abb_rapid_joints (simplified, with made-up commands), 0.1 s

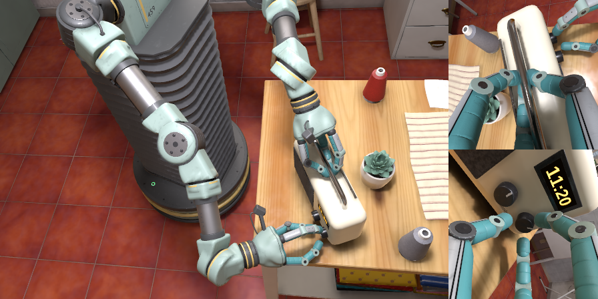R joints 68 18 124 35 120 113 80, 681 -378 55, 72 67 -17, 66 -58 48, 31, tips 0 -23 147, 21 12 147, -20 11 147. L joints 84 -18 -88 44 -134 55 -76, 672 -262 171, 55 -44 -71, -65 -76 -3, 0, tips 0 11 145, 5 -4 146, -4 0 144. Torso joints 390. Camera 723 -705 965, -32 43 -84, 90 42 -12
T_ROB_R: MoveAbsJ [68.0,18.0,124.2,34.7,119.8,112.9,80.2], v10, fine, tool0;
T_ROB_R: g_MoveTo 30.8;
T_ROB_R: Set_thumb [0.0,-23.4,147.0];
T_ROB_R: Set_index [20.7,11.9,147.1];
T_ROB_R: Set_middle [-19.9,11.5,146.8];
T_ROB_L: MoveAbsJ [83.9,-17.8,-88.1,43.8,-133.6,55.4,-75.7], v10, fine, tool0;
T_ROB_L: g_MoveTo 0.0;
T_ROB_L: Set_thumb [0.0,10.6,145.2];
T_ROB_L: Set_index [5.4,-4.0,145.7];
T_ROB_L: Set_middle [-4.2,0.2,144.3];
Set_torso [390.0];

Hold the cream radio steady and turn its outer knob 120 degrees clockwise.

T_ROB_R: MoveAbsJ [68.5,16.7,122.5,39.6,119.5,118.0,69.5], v200, fine, tool0;
T_ROB_R: g_MoveTo 35.3;
T_ROB_R: Set_thumb [0.0,-25.4,146.9];
T_ROB_R: Set_index [22.7,13.6,147.0];
T_ROB_R: Set_middle [-22.5,13.2,146.9];
T_ROB_L: MoveAbsJ [84.1,-17.8,-88.0,44.0,-133.5,55.6,-75.7], v20, fine, tool0;
T_ROB_L: g_MoveTo 6.9;
T_ROB_L: Set_thumb [0.0,-3.4,137.2];
T_ROB_L: Set_index [-13.6,8.1,131.6];
T_ROB_L: Set_middle [13.0,7.3,132.1];
